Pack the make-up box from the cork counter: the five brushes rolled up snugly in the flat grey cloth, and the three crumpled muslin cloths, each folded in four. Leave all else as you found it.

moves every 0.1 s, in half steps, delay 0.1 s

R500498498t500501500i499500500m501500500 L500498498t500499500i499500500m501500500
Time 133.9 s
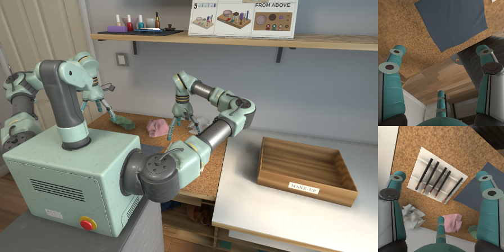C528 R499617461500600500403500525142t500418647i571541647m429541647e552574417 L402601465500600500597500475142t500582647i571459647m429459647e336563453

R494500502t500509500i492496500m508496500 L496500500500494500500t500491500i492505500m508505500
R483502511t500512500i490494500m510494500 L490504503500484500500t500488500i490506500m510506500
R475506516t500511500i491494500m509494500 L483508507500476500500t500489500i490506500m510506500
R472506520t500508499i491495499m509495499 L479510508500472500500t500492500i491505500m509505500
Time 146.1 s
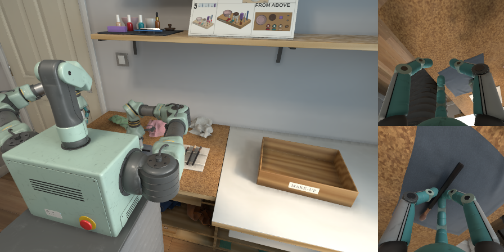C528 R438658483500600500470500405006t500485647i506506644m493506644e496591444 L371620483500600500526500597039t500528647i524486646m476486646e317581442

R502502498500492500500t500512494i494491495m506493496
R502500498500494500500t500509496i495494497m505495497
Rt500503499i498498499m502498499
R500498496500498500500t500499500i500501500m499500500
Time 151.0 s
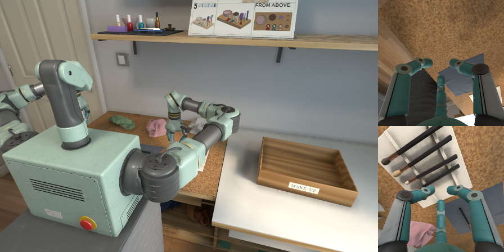C528 R491643472500600500403500475029t500477646i519511647m481511647e543585425 L371620483500600500526500597039t500528647i524486646m476486646e317581442

R561508487500536500500
R559510486500536500500
R559512486500536500500
R559514486500536500500
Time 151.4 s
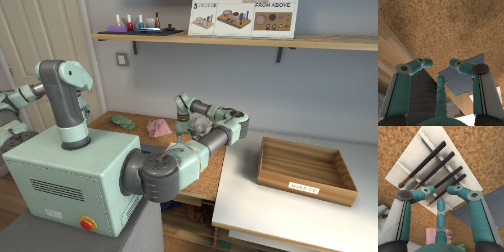C528 R501644470500600500400500497029t500477646i519511647m481511647e550587420 L371620483500600500526500597039t500528647i524486646m476486646e317581442

R559514486500536500500
R557516486500536500500
R553516486500534500500
R537510491500524500500
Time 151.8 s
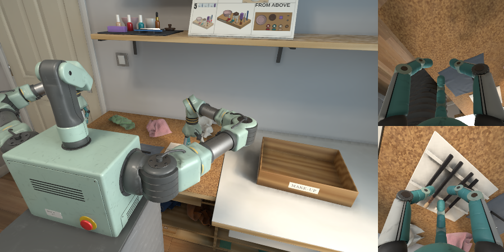C528 R511647468500600500402500519029t500477646i519511647m481511647e556590414 L371620483500600500526500597039t500528647i524486646m476486646e317581442

R521504494
hold
hold
hold
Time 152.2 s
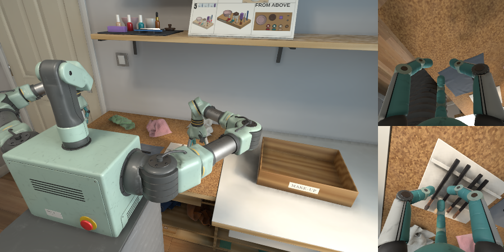C528 R516649467500600500404500529029t500477646i519511647m481511647e559592411 L371620483500600500526500597039t500528647i524486646m476486646e317581442

R500514498
R500528498
R500538498
R500532498
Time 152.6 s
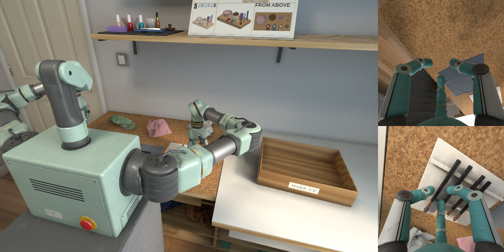C528 R516652467500600500404500529029t500477646i519511647m481511647e559593411 L371620483500600500526500597039t500528647i524486646m476486646e317581442

R500524496
R500514496
R500506496
R500502498
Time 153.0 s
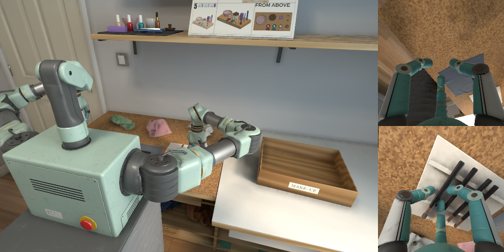C528 R516656467500600500404500529029t500477646i519511647m481511647e559596411 L371620483500600500526500597039t500528647i524486646m476486646e317581442

hold
Rt500504500i497498500m504498500
Ri496498500m504497500
Rt500505500i496497500m505497500
